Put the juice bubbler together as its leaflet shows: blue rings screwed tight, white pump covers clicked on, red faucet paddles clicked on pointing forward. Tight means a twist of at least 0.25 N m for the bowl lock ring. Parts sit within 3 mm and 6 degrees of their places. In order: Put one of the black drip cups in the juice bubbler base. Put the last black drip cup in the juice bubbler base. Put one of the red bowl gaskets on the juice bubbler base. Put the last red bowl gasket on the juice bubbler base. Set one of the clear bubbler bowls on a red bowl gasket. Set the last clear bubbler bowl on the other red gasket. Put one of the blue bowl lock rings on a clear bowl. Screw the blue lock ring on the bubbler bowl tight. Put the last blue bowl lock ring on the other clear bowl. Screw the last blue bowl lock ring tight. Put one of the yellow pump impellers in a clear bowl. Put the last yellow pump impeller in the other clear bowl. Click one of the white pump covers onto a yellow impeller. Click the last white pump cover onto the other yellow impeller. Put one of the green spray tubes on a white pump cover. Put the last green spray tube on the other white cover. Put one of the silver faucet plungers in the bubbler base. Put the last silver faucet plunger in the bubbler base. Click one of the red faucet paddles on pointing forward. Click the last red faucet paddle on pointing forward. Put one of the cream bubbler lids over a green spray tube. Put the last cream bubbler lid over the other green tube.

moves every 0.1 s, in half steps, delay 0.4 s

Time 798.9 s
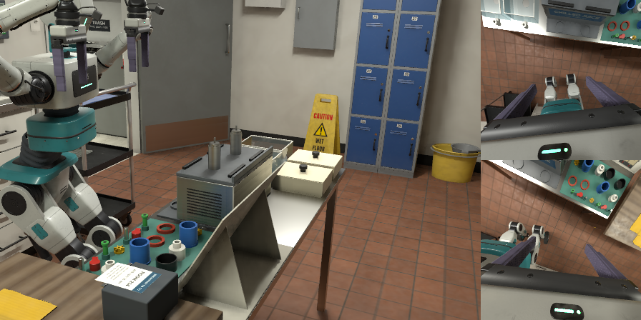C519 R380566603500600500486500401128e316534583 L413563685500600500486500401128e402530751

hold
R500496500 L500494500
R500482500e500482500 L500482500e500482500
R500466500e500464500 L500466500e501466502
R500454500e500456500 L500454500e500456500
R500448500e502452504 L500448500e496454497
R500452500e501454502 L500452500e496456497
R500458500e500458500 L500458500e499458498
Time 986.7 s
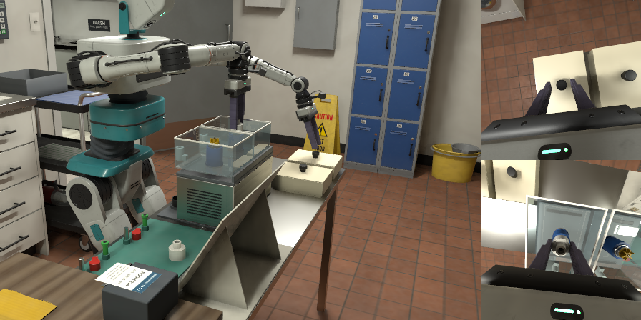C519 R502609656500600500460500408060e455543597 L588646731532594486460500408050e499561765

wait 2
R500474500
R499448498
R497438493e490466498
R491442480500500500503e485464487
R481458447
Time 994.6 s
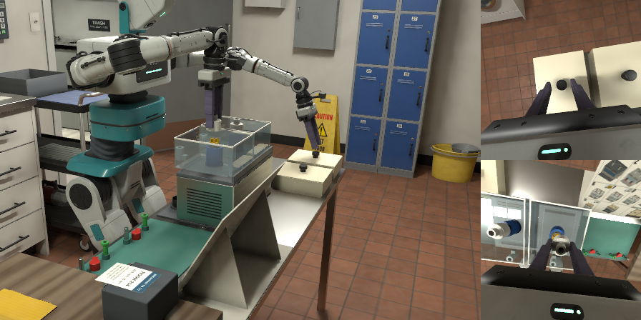C519 R484597615500600499460499408045e431539563 L588646731531594486460500408050e499561765

hold
hold
hold
hold
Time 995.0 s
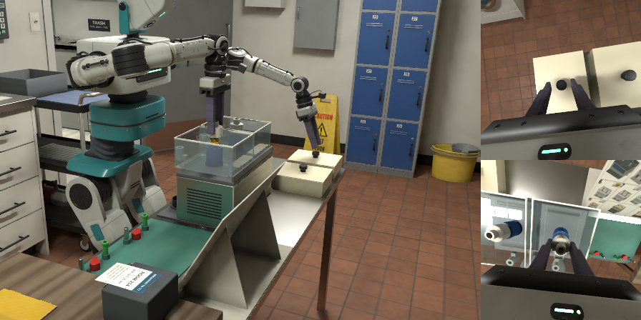C519 R484601615500600500460500408045e431540562 L588646731532594486460500408050e499561765

R500502500
hold
R498506501
R498508501
R500510500
R500510500
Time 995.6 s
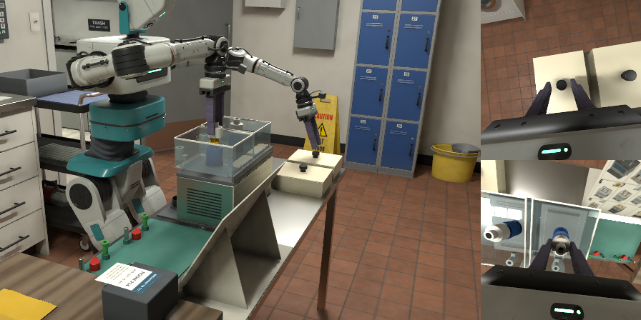C519 R484602615500600500460500408045e431541562 L588646731531594486460500408050e499561765

R500510500
R500508500
R500508500
R500510500
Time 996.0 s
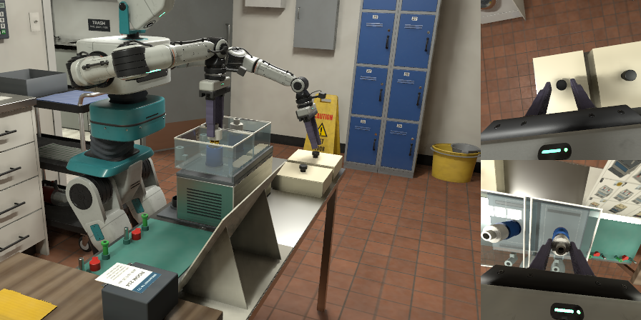C519 R484604615500600500460500408045e431542562 L588646731531594486460500408050e499561765

R500510500
R500510500
R500510500
R500510500
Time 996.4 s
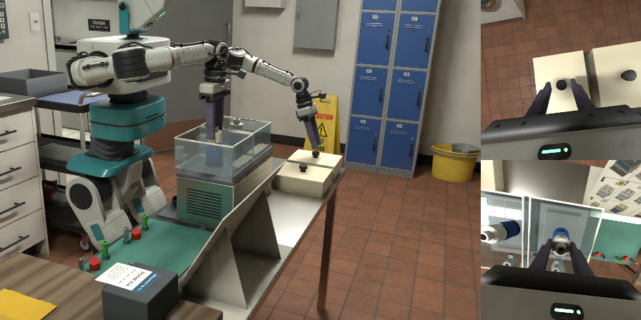C519 R484606615500600500460500408045e432543562 L588646731531594486460500408050e499561765

R500510500
R500510500
R500508500
hold
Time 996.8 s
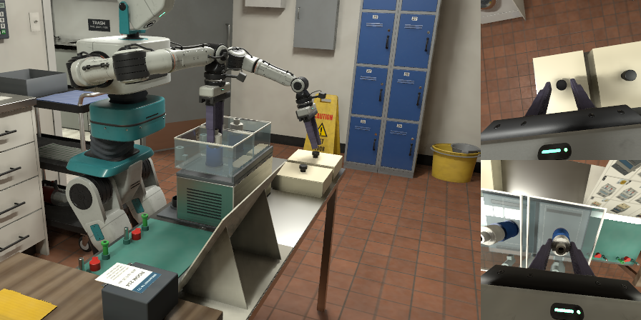C519 R484608615500600500460500408045e432544562 L588646731531594486460500408050e499561765

hold
R500504500
R500500500
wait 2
R500498500
hold
